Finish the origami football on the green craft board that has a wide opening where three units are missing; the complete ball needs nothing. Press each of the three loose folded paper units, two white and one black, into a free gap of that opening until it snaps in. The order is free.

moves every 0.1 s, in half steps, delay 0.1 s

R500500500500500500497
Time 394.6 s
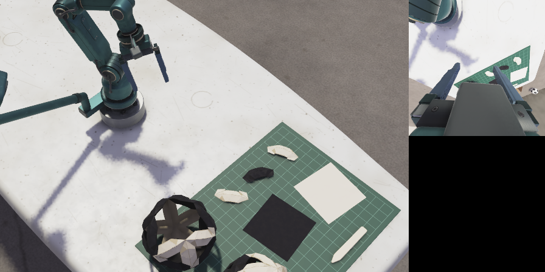C553 R463764491523596483596480519080

R503498493500508500500
R509496483500522500497
R516494465499546498500
R525492448501570497497
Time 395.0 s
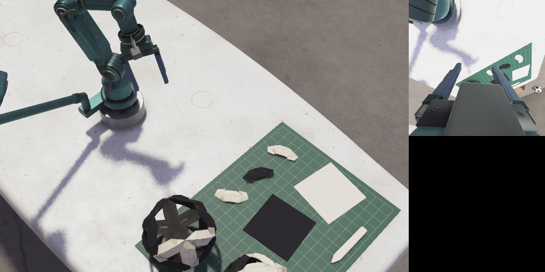C553 R464764488522596481598480509074

R530492433499586494500
R533492426496594493497
R532494422492598491500
R534496421490598487497
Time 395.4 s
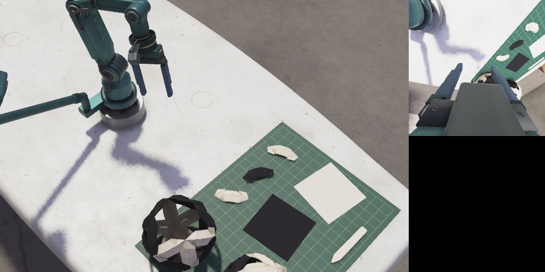C553 R469763479514595472592477468068

R534500417488598484500
R534504417485598483497
R533508415483596480500
R532512413479596477497
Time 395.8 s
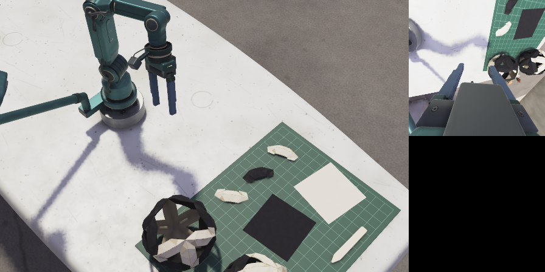C553 R474763466503592462560468427062

R531516411477594474500
R530520410475594473497
R527524409473592472500
R526530407470590469497
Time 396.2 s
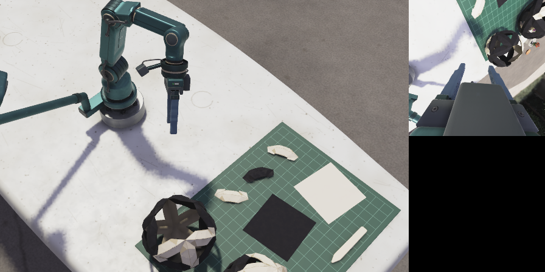C553 R479765452492588452511453412056

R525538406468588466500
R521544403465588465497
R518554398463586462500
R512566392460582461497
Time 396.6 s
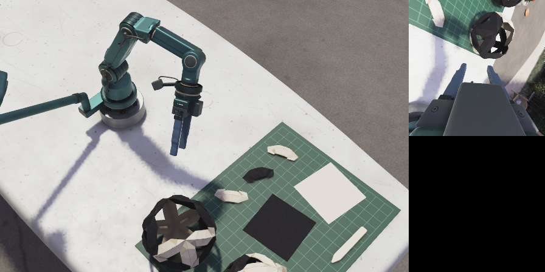C553 R483773434479580444455441433050

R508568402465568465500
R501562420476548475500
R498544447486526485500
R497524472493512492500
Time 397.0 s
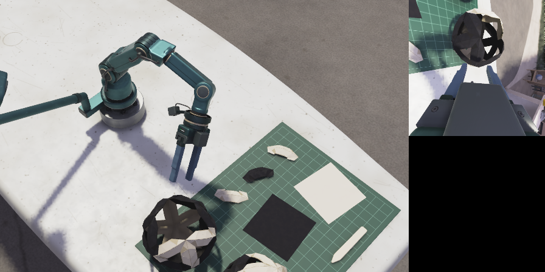C553 R484782421473575439430441459047

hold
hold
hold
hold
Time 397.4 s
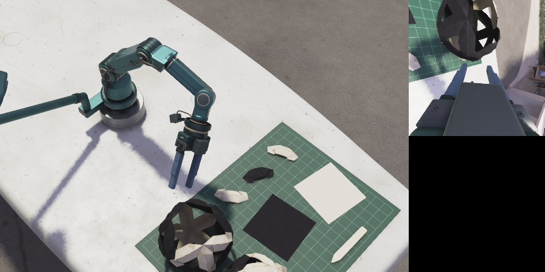C553 R484784419473574439427442463047

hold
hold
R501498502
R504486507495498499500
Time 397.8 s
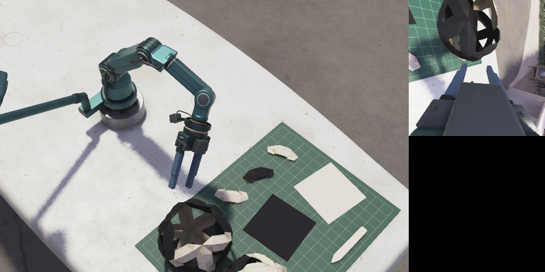C553 R484784419473574439427442463047

R510472513487496498500
R525464511473490493500
R540466501462482488500
R554490489461474482500
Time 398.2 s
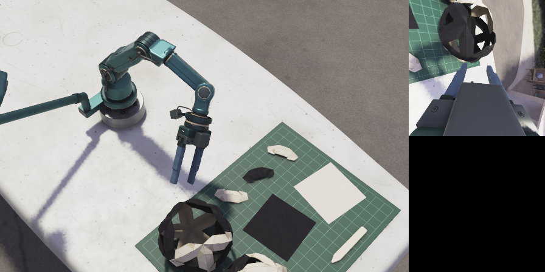C553 R486780420476569431427440466047

R559518481470468481500
R544536476483474484500
R526538473
R511528479
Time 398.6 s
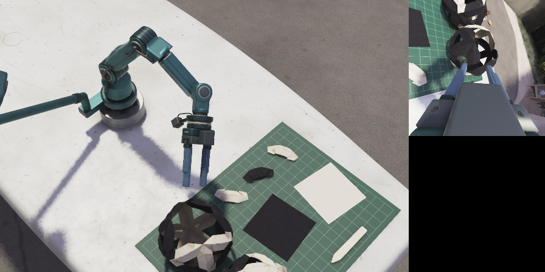C553 R495782417494558419427442464047

R502514487
hold
hold
hold
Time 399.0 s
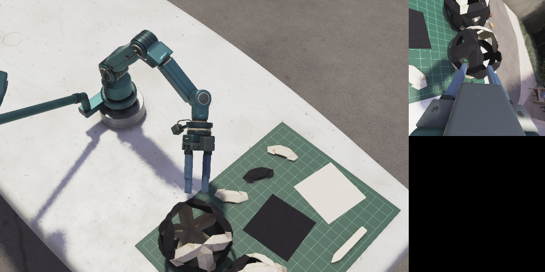C553 R495784415495558419427443463047

R501508490
R503516482
R502520476
R501518474
R498516478
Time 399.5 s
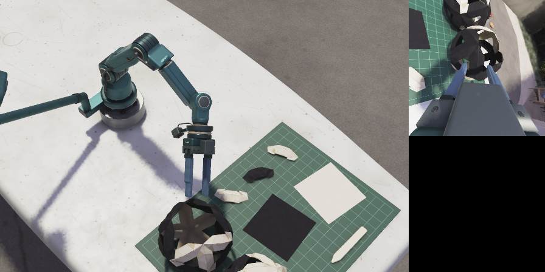C553 R495786412495558419427443463047

R499512482
R500508488
hold
hold
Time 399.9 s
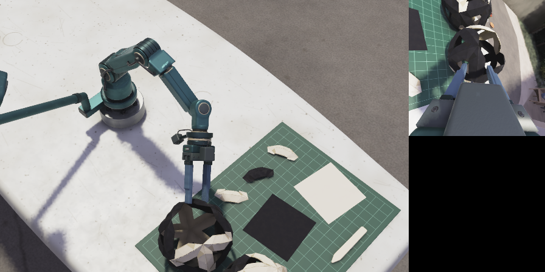C553 R495788410495558419427443463047

R500500500500500500497
hold
hold
R500500500500500500497
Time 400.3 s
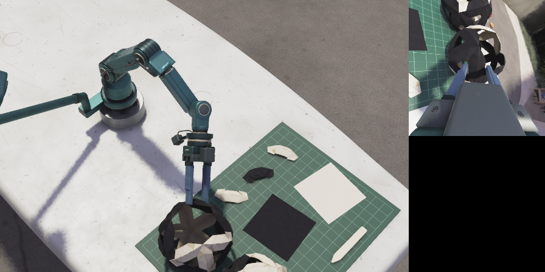C553 R495788410495558419427443463044

hold
R500500500500500500497
hold
R500500500500500500497
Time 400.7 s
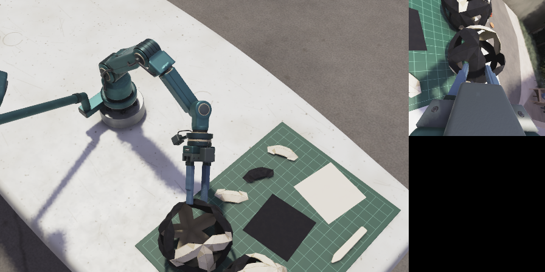C553 R495788410495558419427443463039

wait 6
R495500508500504500500
R489500513500508500500
R483500526500516500500
R475500536500524500500
R470500544500530500500
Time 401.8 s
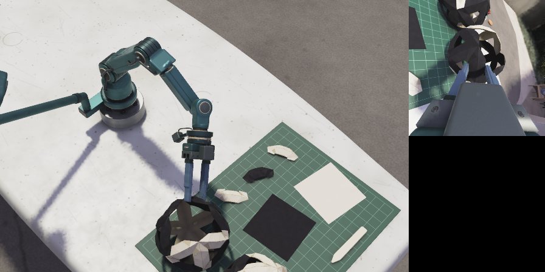C553 R493788413489558419424442469039

R467500546500532500500
R465500547500534500500
R466500544500532500500
R472500535500526500500
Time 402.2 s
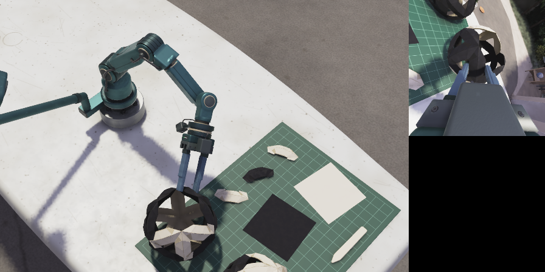C553 R488788419477558422420443481039

R479500527501520502500
hold
hold
R499500503500502500500
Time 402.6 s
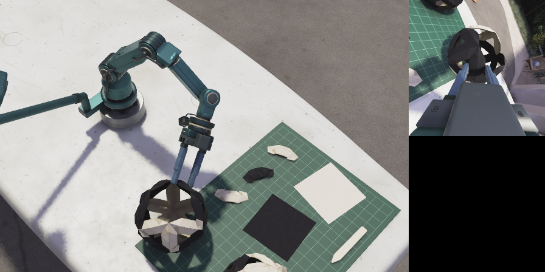C553 R485788423468558425419442490039

hold
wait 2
R500500500500500500503
hold
hold
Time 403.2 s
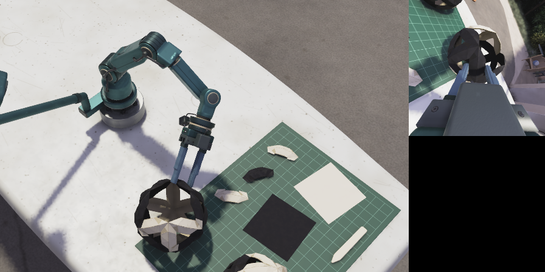C553 R485788424468558425419442490040

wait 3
R508488516
R523480538503496498510
R558494561513486494500
R594522579527472491500
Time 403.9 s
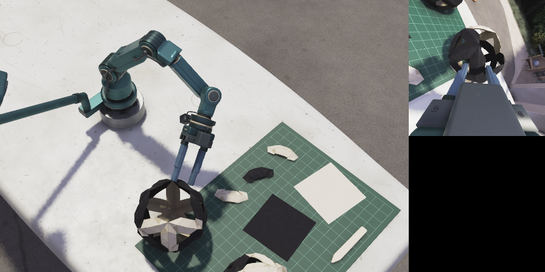C553 R486787426468558425419442490050

R620550586537458487500
R634566587542450484500
R639572587541444480500
R643572589539442476500
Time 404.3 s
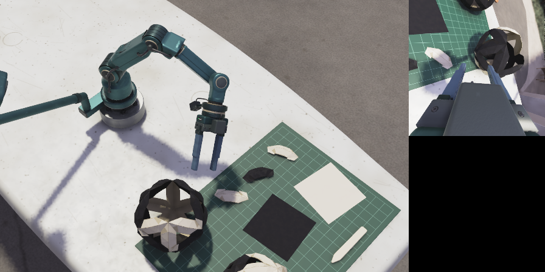C553 R505794440489574433421453461052

R645562592536440471500
R647554596532442469500
R646542599529442466500
R648534602525442464500
